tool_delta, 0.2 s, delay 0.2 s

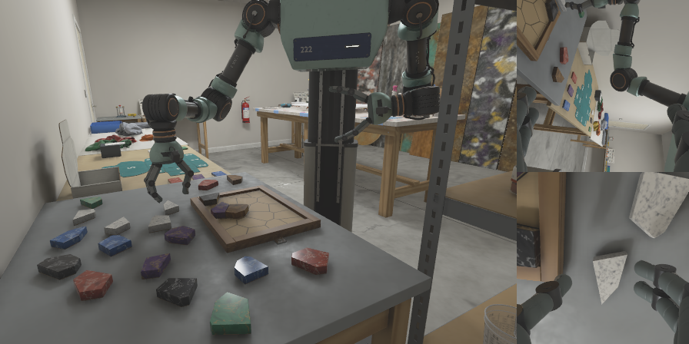R -251 271 778, 1 100 0, -80 1 -60, 62, tips 0 -40 145, 12 39 147, -12 39 146. L 232 77 884, -95 15 27, -13 -99 8, 126, tips 0 75 145, 12 -74 147, -12 -74 147. Base. Camera 328, -1 27 96, 100 3 0

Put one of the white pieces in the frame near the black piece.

R490506512500500511501t500500500i500500500m500500500 L500500500500500500500 B500500500
